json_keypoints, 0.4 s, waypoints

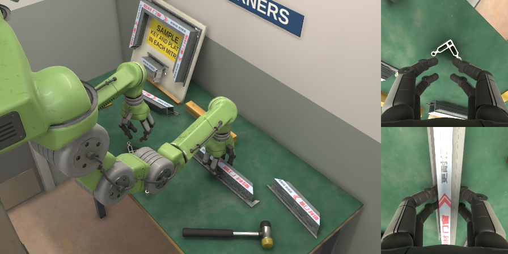R 579 -106 24, 0 0 -100, 100 2 0, 14, tips 19 -14 146, 18 16 146, -18 16 146, -18 -15 146. L 434 154 76, 0 0 -100, -55 84 0, 27, tips 18 22 146, 18 -20 146, -18 -20 146, -18 20 146. Base. Camera -118 -808 1119, 47 57 -68, 77 -63 0
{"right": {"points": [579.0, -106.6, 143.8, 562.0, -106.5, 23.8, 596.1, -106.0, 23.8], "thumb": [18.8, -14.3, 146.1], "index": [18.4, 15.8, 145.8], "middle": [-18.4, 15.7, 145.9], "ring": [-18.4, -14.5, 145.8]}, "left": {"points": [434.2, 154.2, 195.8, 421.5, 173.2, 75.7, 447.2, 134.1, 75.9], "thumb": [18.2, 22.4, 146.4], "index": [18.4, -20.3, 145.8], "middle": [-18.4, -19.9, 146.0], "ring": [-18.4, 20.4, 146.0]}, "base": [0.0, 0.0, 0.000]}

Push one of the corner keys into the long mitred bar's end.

{"right": {"points": [578.0, -106.4, 138.4, 567.1, -106.5, 18.5, 588.1, -106.2, 18.4], "thumb": [18.5, 10.7, 133.1], "index": [19.4, -21.2, 123.9], "middle": [-17.4, -20.3, 125.0], "ring": [-18.4, 20.6, 125.7]}, "left": {"points": [410.3, 164.0, 195.4, 388.2, 178.1, 75.5, 431.7, 150.3, 75.3], "thumb": [18.2, 23.5, 147.1], "index": [18.4, -24.4, 146.6], "middle": [-18.4, -23.7, 146.7], "ring": [-18.4, 24.2, 146.7]}, "base": [0.8, 0.3, 0.000]}
